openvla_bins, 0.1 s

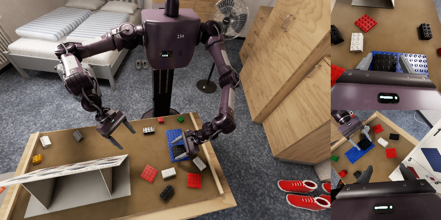R -168 124 654, 52 74 41, -48 66 -57, 78. L 56 207 784, -69 54 48, -16 -77 62, 78. Base. Camera 781, 5 -64 -77

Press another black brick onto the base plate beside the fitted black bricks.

140 131 129 128 131 130 181 126 122 123 128 124 123 181 128 128 128
